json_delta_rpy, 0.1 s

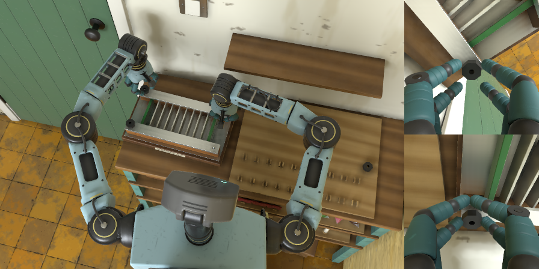R 514 -53 94, 14 -2 -99, 11 99 0, 0, tips 18 -9 127, 19 5 125, -19 20 131, -19 -20 131. L 605 230 112, 0 0 -100, -64 77 0, 25, tips 19 20 131, 19 -21 131, -19 -21 131, -19 20 131. Base. Camera -185 -47 1409, 43 5 -90, 5 -100 -3

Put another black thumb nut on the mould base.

{"right": {"thumb": {"thumb_x": 1.0, "thumb_y": -0.8, "thumb_z": 0.7}, "middle": {"middle_x": 0.0, "middle_y": 2.0, "middle_z": 1.0}, "ring": {"ring_x": 0.0, "ring_y": -1.7, "ring_z": 1.4}}, "left": {"position": {"x": -0.1, "y": -0.3, "z": -2.6}, "rotation": {"roll": -0.1, "pitch": 0.0, "yaw": 1.5}, "grip": 0.20, "thumb": {"thumb_x": 0.0, "thumb_y": -2.2, "thumb_z": -0.1}, "index": {"index_x": 0.0, "index_y": 1.7, "index_z": 0.3}, "middle": {"middle_x": 0.0, "middle_y": 1.7, "middle_z": 0.3}, "ring": {"ring_x": 0.0, "ring_y": -2.2, "ring_z": 0.1}}}
